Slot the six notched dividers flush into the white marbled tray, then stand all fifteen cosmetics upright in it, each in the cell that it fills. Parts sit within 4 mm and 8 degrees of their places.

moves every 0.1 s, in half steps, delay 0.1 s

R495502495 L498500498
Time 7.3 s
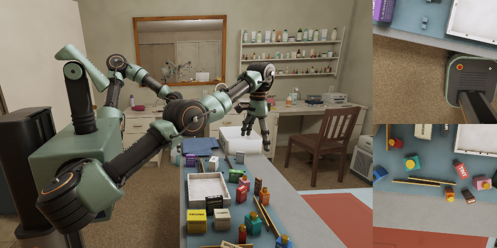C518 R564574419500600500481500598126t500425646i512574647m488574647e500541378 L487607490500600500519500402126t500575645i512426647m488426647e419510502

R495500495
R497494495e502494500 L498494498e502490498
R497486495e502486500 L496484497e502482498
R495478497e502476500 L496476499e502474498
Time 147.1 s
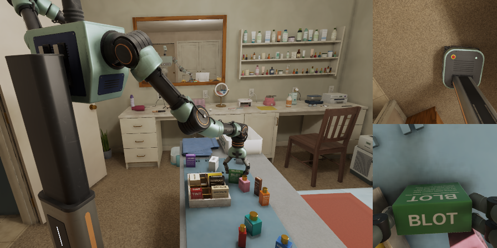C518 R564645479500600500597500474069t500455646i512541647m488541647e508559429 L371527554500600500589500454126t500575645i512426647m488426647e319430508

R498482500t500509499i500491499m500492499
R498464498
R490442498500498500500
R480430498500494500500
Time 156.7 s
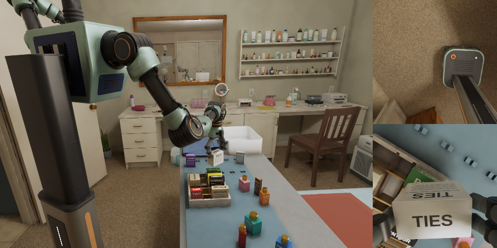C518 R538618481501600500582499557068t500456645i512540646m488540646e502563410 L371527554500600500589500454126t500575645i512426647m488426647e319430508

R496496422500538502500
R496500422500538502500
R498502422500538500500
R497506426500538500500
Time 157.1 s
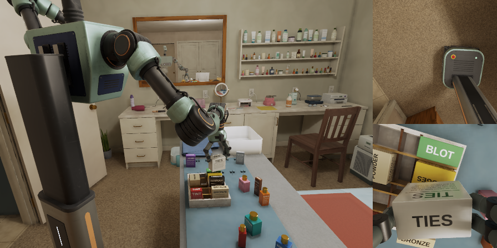C518 R537617463501600500596499528068t500456645i512540646m488540646e512545386 L371527554500600500589500454126t500575645i512426647m488426647e319430508

R496510430500536500500
R495514446500526500500
R495518464500518500500
R497526483
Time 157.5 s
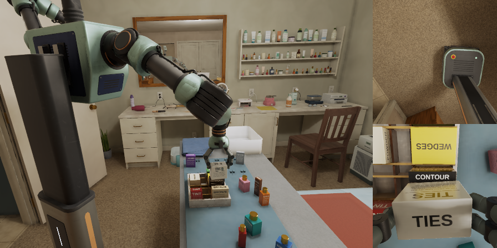C518 R536619450501600500600499507068t500456645i512540646m488540646e517532379 L371527553500600500589500454126t500575645i512426647m488426647e319430508

R499534494
R500544498500500500500
R498550500
R496548499
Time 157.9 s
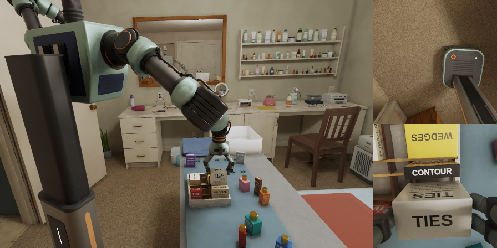C518 R536626448501600500600499503068t500456645i512540646m488540646e513538378 L371527554500600500589500454126t500575645i512426647m488426647e319430508

R498534500500500500500
R498520500
hold
hold
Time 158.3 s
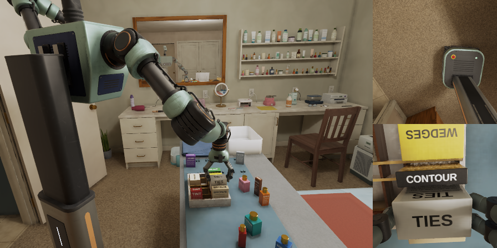C518 R536633448500600500600500503068t500456645i512540646m488540646e506546381 L371527554500600500589500454126t500575645i512426647m488426647e319430508

hold
R500502498502500500500
R502504498504500501500
R502508498504500501500
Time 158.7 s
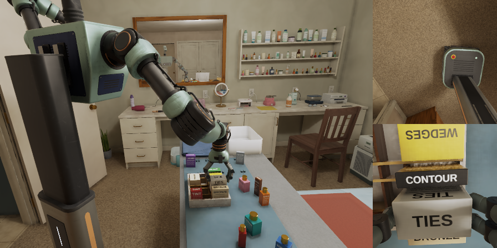C518 R536634448500600501600500503068t500456645i512540646m488540646e506546380 L371527554500600500589500454126t500575645i512426647m488426647e319430508

R500512500
R498512500502500500500
R498512500
R498512500
